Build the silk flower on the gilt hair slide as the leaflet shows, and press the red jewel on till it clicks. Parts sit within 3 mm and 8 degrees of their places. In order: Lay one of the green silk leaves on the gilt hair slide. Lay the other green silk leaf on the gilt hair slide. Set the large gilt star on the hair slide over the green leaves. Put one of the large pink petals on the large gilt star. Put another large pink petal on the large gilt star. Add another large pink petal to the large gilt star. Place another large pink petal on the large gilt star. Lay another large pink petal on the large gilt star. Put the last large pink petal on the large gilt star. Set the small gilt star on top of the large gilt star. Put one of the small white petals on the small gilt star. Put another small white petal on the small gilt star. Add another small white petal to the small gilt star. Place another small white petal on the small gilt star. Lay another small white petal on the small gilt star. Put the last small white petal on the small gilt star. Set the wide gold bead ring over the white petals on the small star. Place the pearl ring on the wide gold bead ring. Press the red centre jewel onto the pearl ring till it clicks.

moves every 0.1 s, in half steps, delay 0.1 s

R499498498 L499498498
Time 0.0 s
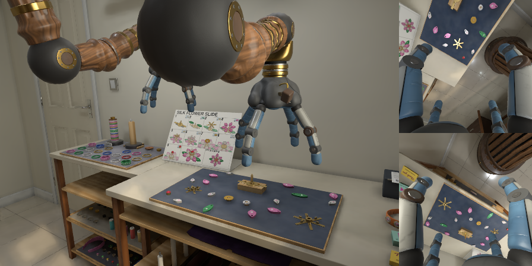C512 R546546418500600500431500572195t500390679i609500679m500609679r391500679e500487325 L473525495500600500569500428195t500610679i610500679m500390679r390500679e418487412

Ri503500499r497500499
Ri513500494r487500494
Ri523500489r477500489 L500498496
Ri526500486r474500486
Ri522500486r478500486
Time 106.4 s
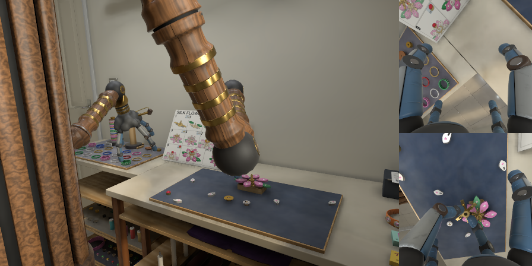C512 R532585504500600500600500499018t500483679i626500671m500520680r373500671e521544405 L422579566519594529584500445195t500610679i610500679m500390679r390500679e380554455

R578508494499510498500
R551512496501506497500
R526510496502504499500
R508504498
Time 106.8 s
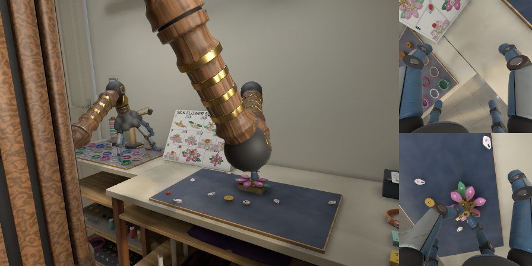C512 R548587504500600500600500492018t500483679i626500671m500520680r373500672e527541404 L422579566518594529584500445195t500610679i610500679m500390679r390500679e380554455

hold
R497498499
hold
hold
hold
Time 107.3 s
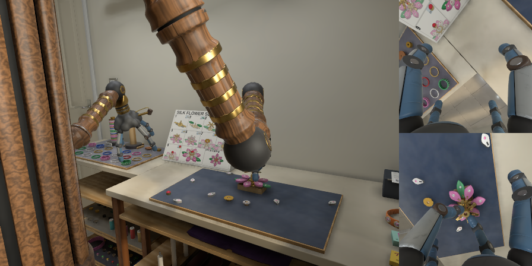C512 R548588504500600500600500492018t500483679i626500671m500520680r373500672e527541404 L422579566519594529584500445195t500610679i610500679m500390679r390500679e380554455

R497498499
hold
R497498499
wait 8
R497504499500498500500
R496508501
R498508501
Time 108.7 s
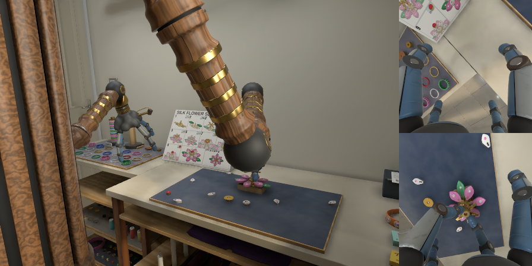C512 R548589504500600500600500492018t500483679i626500671m500520680r373500672e527541404 L422579566519594529584500445195t500610679i610500679m500390679r390500679e380554455

R499508498
R499510496
R499510496
R499510498
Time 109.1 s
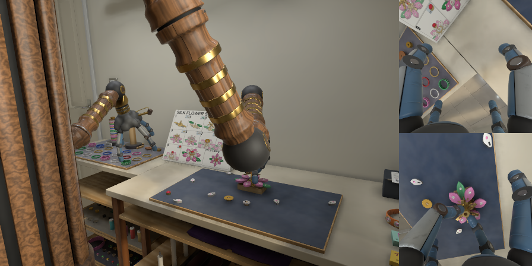C512 R548591504500600500600500493018t500483679i626500671m500520680r373500672e526541404 L422579566519594529584500445195t500610679i610500679m500390679r390500679e380554455

R497510499
R497510499
R497510499
R497508499
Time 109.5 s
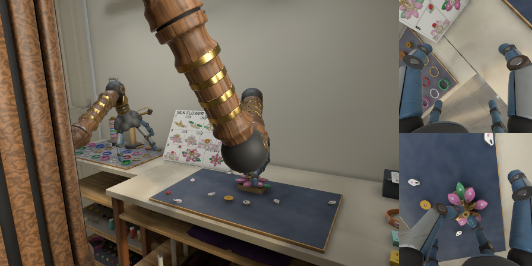C512 R548594504500600500600500492018t500483679i626500671m500521680r373500672e525542404 L422579566519594529584500445195t500610679i610500679m500390679r390500679e380554455

R499508498
R499510498
R499510498
R497506499
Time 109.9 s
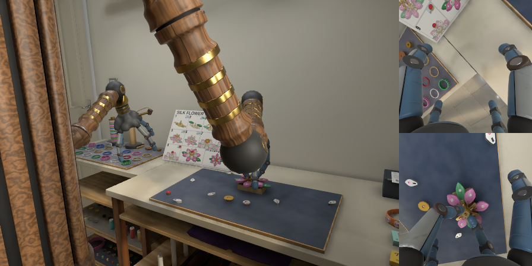C512 R548596504500600500600500492018t500483679i626500671m500521680r373500672e525542403 L422579566519594529584500445195t500610679i610500679m500390679r390500679e380554455

hold
hold
Rt500502499m500494497
Rt500501500m500499500
Rt500499500m500501500
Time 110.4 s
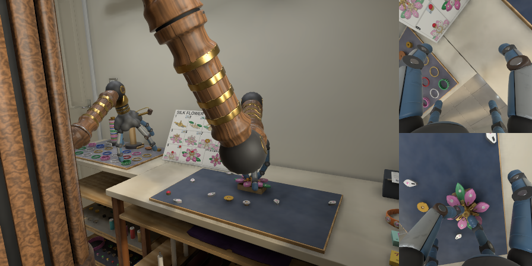C512 R547597504500600500600500492018t500483679i626500671m500521680r373500672e524542403 L422579566519594529584500445195t500610679i610500679m500390679r390500679e380554455

Rt500498500m500502500
Rt500497500m500502500
Rt500497500m500503500
Rm500503500
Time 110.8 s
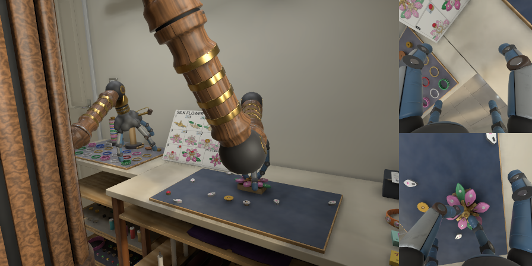C512 R547597504500600500600500493021t500481679i626500671m500522680r373500672e524542403 L422579566519594529584500445195t500610679i610500679m500390679r390500679e380554455

Rm500503500
R499494498
R499482498m500501500
R495468497500496500500t500499500i508500495m500498500r492500495e513492502
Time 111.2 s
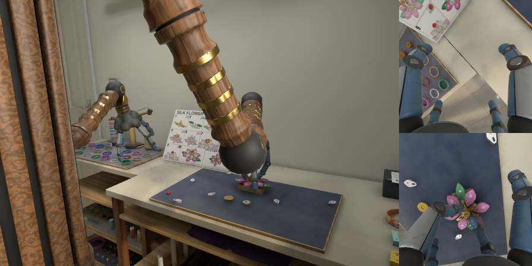C512 R547596504500600500600500493026t500479679i626500671m500525680r373500672e524542403 L422579566519594529584500445195t500610679i610500679m500390679r390500679e380554455

R481460492500486500500i512500492m500498499r487500491e512494498
R457460484500476500500i515500490m500497499r485500490
R424474474500462500500t500499500i512500491r488500491
R404486468500450500500i508500494r493500494
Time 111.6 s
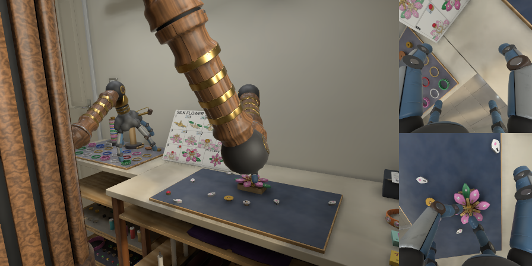C512 R541588502500600501600500507025t500478679i639500663m500523679r360500663e522544400 L422579566518594529584500445195t500610679i610500679m500390679r390500679e380554455

R394494464498446501500r496500497e462520474
R396498464497448499500i503500498e463518476
R397502466498448501500e459518477
R396502464498448501500e460516479
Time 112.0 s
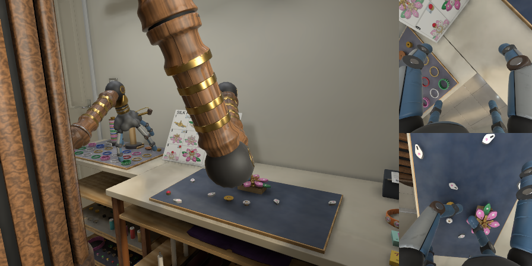C512 R518586494501600501589499546025t500478679i646500658m500522679r354500658e512549394 L422579566519594529584500445195t500610679i610500679m500390679r390500679e380554455

R396500464498448501500
R396502464498446501500i501500499
R396508464496446501500e488504483
R401520464496448501500e516496484
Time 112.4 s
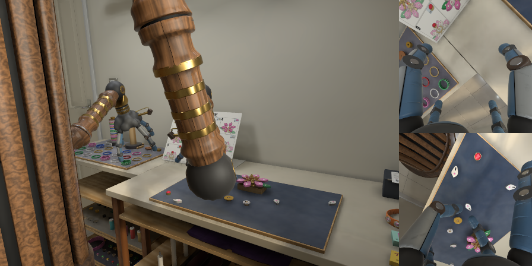C512 R498587488500600501567499574025t500478679i645500659m500522679r354500658e504551389 L422579566519594529584500445195t500610679i610500679m500390679r390500679e380555455

R414540468498450501500i502500498
R433554475498458501500
R462554485499474503500
R485542492499488503500r500500499
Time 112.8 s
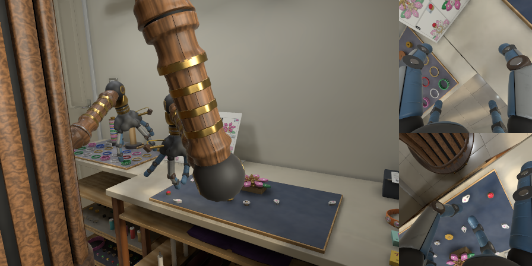C512 R478596481501600500533500594025t500478679i644500659m500522679r354500658e511550386 L422579566519594529584500445195t500610679i610500679m500390679r390500679e380554455

R497520497
R499504498501498502500r499500499
hold
hold
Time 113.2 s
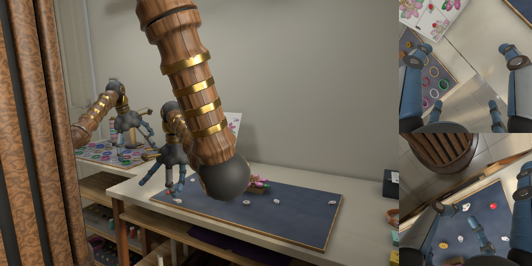C512 R477600481500600500530500596025t500478679i644500659m500522679r355500657e512549385 L422579566519594529584500445195t500610679i610500679m500390679r390500679e380554455

R501514497t500498500m500502500
R499528498500502500500
R499528498
R499522498
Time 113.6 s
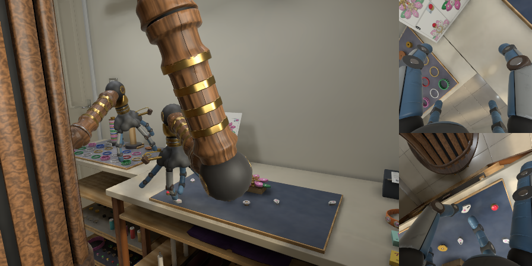C512 R477604481500600500530500595028t500476679i644500659m500524679r354500657e513549385 L422579566519594529584500445195t500610679i610500679m500390679r390500679e380554455

R501514497
R499506498
R499502498
hold
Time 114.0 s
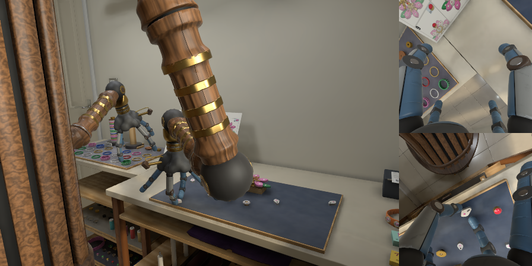C512 R477607481500600500530500595029t500476679i644500659m500524679r354500657e513549384 L422579566519594529584500445195t500610679i610500679m500390679r390500679e380554455

hold
Rt500503500i502500498m500497500
Rt500505500m500495500
hold
Rt500505500m500495500
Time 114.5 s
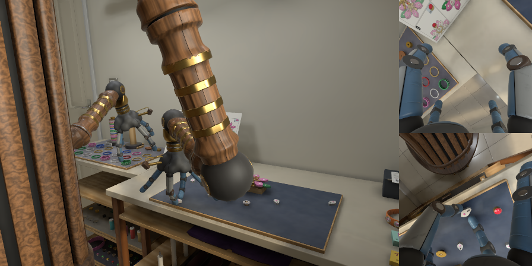C512 R477607481500600500530500595022t500480679i643500660m500521679r354500657e513549384 L422579566519594529584500445195t500610679i610500679m500390679r390500679e380554455

Rt500505500m500494500
Rt500503499i502500498m500496498r502500502
Rt500504498i498500501m500492496r507500506
Ri496500503
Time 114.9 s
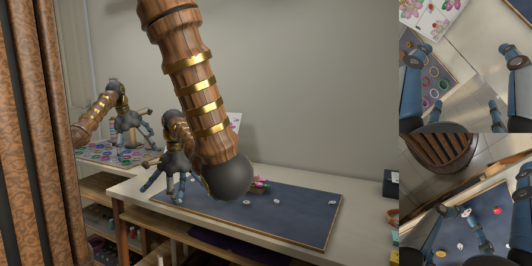C512 R477607481500600500530500595015t500483679i642500661m500518679r356500659e513549384 L422579566519594529584500445195t500610679i610500679m500390679r390500679e380554455

R499496498t500505498i496500504r508500506
R499480498500496500500i498500501m500494498r508500506
R502460499500488500500r508500506
R516442505500466500500i498500502r508500505
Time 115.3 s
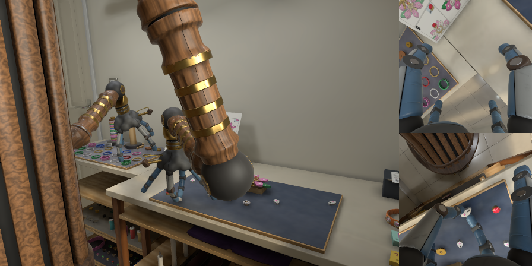C512 R477604481500600500528500596014t500484679i636500666m500517679r364500665e514549385 L422579566519594529584500445195t500610679i610500679m500390679r390500679e380554455

R531432511500444500500i494500504r507500504e541484529
R545444515500430500500
R555462520500424500500i497500502r503500502
R560476525500422500500i497500502
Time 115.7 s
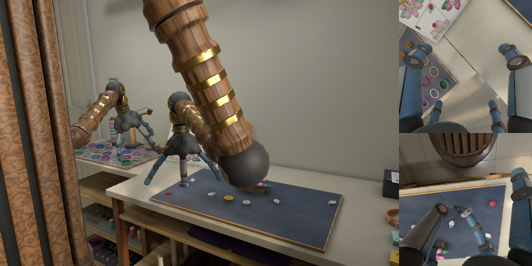C512 R485592484500600500483500599014t500484679i630500670m500517679r372500670e523545390 L422579566519594529584500445195t500610679i610500679m500390679r390500679e380554455

R563488526500422500500
R565494526501422502500
R567496525501424502500
R567498525500424500500
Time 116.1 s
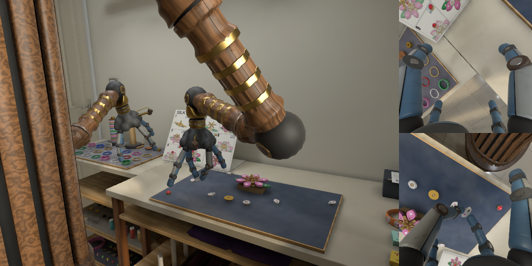C512 R501589491500600500424500565014t500484679i629500671m500517679r373500671e548528399 L422579566518594529584500445195t500610679i610500679m500390679r390500679e380554455

R565498527500422500500
R565498527501422502500
R567498525501422502500
R565498526503422501500
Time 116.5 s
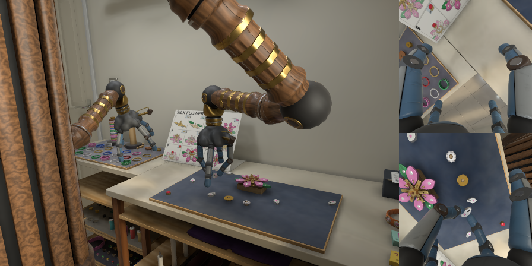C512 R516589498500600499400500509014t500484679i629500671m500517679r373500671e562513405 L422579566518594529584500445195t500610679i610500679m500390679r390500679e380554455

R565498526502424499500
R565498526500424500500
R565498526501422502500
R563502526503424501500
